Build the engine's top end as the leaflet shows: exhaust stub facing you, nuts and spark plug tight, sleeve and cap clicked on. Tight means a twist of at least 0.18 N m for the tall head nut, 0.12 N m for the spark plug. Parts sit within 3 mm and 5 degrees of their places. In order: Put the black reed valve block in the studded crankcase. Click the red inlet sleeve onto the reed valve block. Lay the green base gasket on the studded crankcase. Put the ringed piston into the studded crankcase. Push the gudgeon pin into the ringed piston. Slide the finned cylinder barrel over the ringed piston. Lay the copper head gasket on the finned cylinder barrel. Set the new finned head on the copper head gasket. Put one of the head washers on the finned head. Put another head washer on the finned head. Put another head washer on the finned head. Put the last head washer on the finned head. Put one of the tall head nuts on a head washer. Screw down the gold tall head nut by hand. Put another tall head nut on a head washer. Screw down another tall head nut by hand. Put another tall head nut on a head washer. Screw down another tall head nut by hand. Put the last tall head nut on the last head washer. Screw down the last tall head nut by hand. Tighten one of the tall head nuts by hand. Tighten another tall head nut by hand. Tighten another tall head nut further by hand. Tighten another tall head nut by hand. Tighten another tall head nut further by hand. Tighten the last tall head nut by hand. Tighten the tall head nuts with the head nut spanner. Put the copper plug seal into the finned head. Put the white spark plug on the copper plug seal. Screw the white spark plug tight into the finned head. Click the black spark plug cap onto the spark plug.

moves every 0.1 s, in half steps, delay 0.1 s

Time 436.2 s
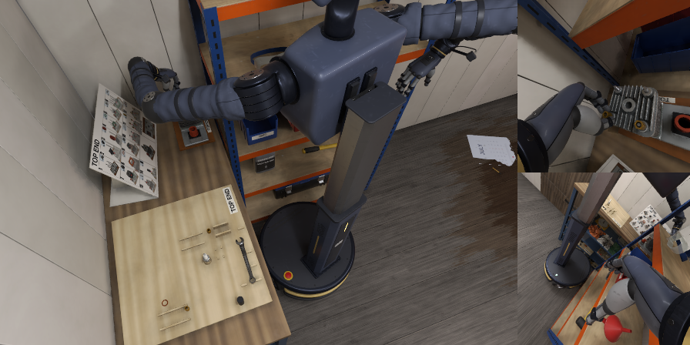C556 R646723494500600500412500452096t515488623i521606624m504606625r487607622l472604602e668623451 L405736512499600500457500410016t520469625i523441624m507435625r490457556l478458551e423670422

L502502502502432498500t498503500l501502506
L502500502502436498500r500502503
L502500502502438500500r500502504l500501504
L500500500502436500500l500500502
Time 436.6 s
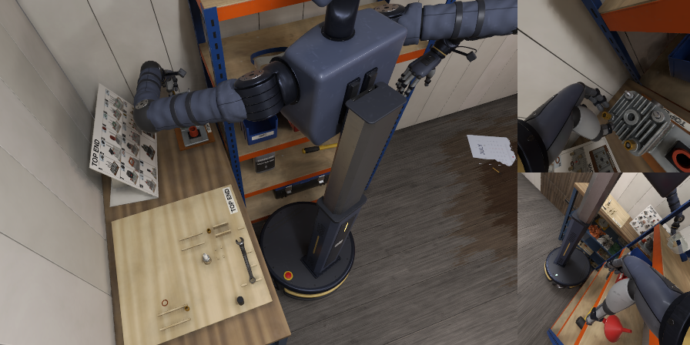C556 R646723493500600500412500452096t515488623i521606624m504606625r487607622l472604602e668623451 L405736512499600501507501400030t515476624i523432625m507431625r490459562l479461557e420668413

L500500498502432500500t500499500
L498498500502426500500r500499501
L500500502502418500500r500499501
L500500502502406500500
